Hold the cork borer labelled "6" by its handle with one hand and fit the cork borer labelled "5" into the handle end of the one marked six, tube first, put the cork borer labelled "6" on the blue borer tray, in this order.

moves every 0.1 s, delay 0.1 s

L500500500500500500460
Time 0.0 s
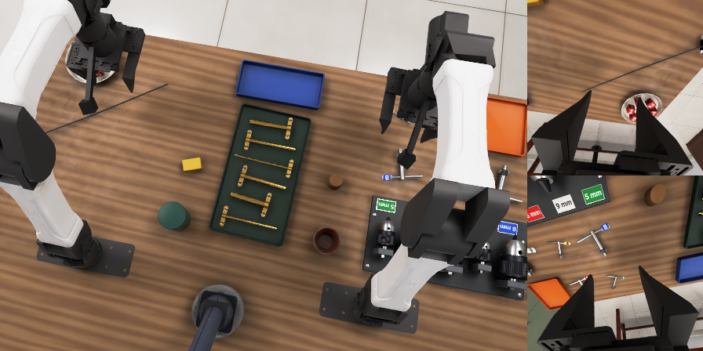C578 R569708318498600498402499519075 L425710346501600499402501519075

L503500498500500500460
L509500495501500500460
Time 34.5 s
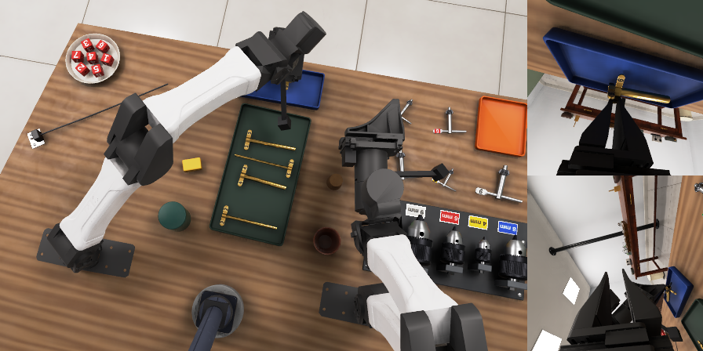C578 R560691331505505600500600495024 L515729363518583553403509520008

L505514484
L504514487495501502500
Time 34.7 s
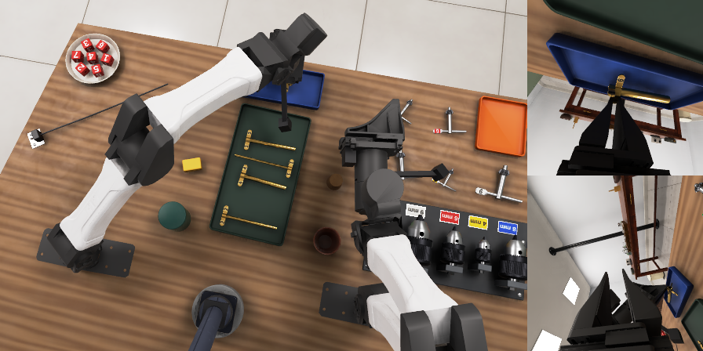C578 R560691331505505600500600495024 L515730361518584551403508521008

hold
hold
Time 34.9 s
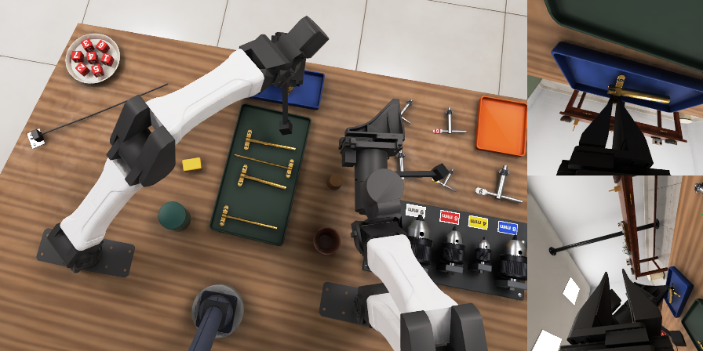C578 R560691331505505600500600495024 L515730360518585550403508521008

hold
hold
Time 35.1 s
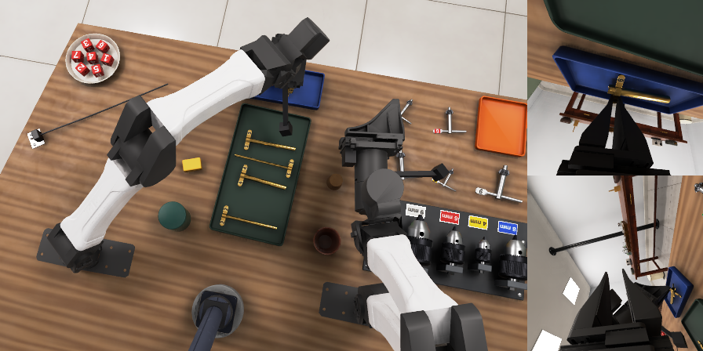C578 R560691331505505600500600495024 L515731360517585550402508521008

L501504498499500500514
L500500499500500500500
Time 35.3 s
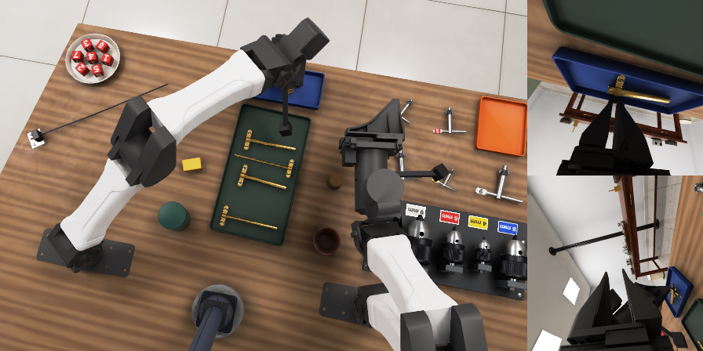C578 R560691331505505600500600495024 L515731360517585550402508521010

L499494499
L499487497
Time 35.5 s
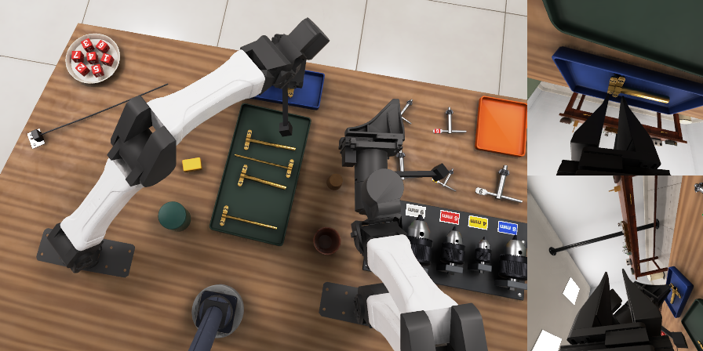C578 R560691331505505600500600495024 L515731360517585550402508521022

L498475495
L496461492
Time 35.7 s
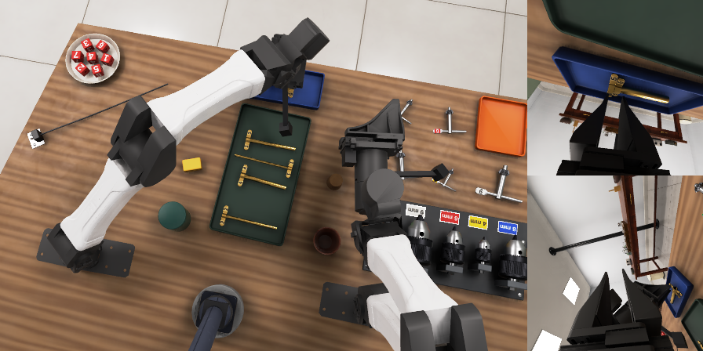C578 R560691331505505600500600495024 L514730360517585549402507521022

L491446487
L482436480
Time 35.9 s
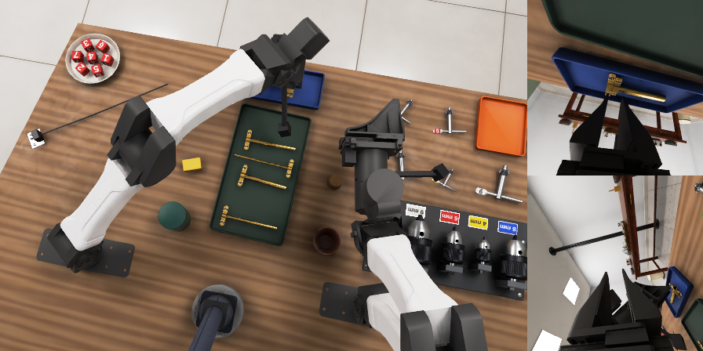C578 R560691331505505600500600495024 L514728359516586549402507521022

L471433471
L465435467
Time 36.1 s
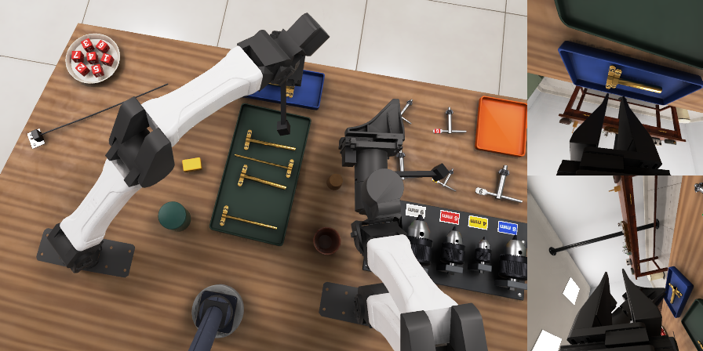C578 R561691331505505600500600495024 L512722358516586549402507521022

L468449469
L475467476
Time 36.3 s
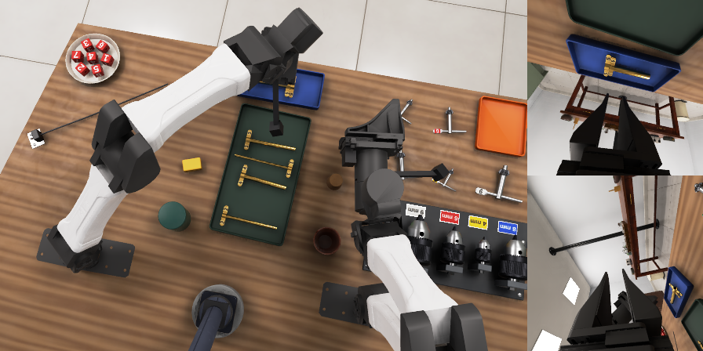C578 R561691331505505600500600495024 L507712353518585550403508521022

L485485484
hold
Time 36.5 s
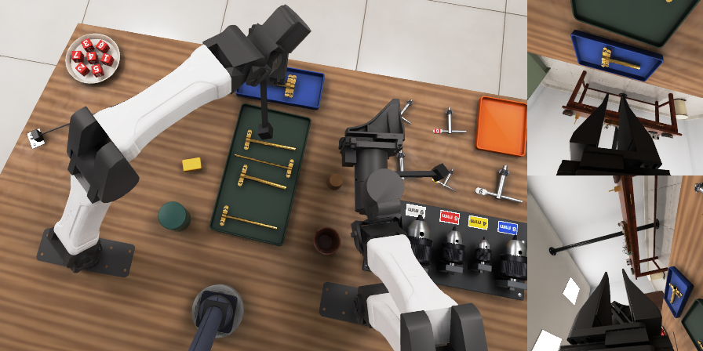C578 R561691331505505600500600495024 L503705350519584551403509521022

hold
hold
